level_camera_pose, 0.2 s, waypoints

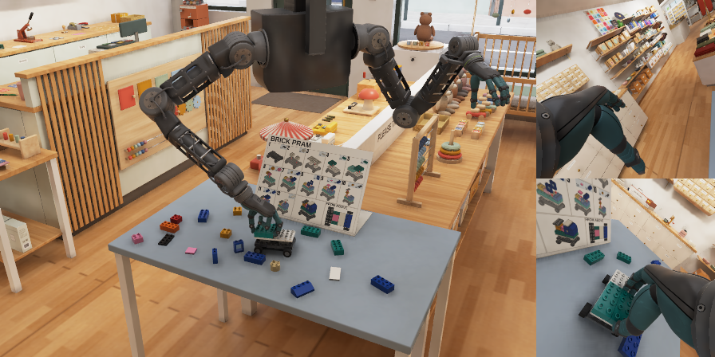R -30 881 1483, 1 100 1, 98 -1 -21, 57, tips 15 10 124, 24 83 125, 6 83 125, -10 43 56. L 674 492 1580, 10 94 -33, -30 34 89, 96, tips 15 12 123, 21 -106 124, 4 -106 125, -13 -107 122. Base. Camera 959, -1 42 91, 100 2 0
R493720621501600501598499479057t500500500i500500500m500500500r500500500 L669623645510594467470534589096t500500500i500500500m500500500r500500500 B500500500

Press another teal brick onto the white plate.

R492723622501600502598500479042t503535493i499482498m500482496r500499501
